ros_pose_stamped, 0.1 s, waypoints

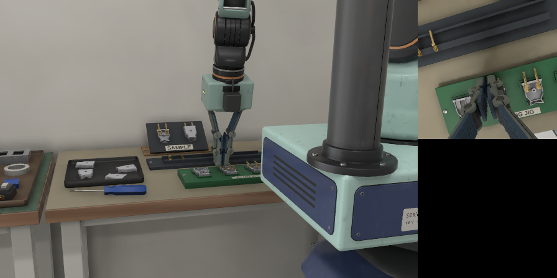R 447 121 890, 21 0 -98, -1 -100 0, 3. Base. Camera -486 393 1179, 94 -24 -25, -25 -97 1
pose: {position: {x: 0.4465, y: 0.1205, z: 0.8903}, orientation: {x: -0.995, y: 0.007, z: -0.104, w: 0.000}}
gripper: {position: 0.0026}
base: {forward: 0.0000, left: 0.0000, turn_left: 0.000}

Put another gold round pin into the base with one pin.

pose: {position: {x: 0.4455, y: 0.1205, z: 0.8893}, orientation: {x: -0.995, y: 0.003, z: -0.099, w: 0.001}}
gripper: {position: 0.0126}
base: {forward: -0.0003, left: -0.0003, turn_left: 0.000}
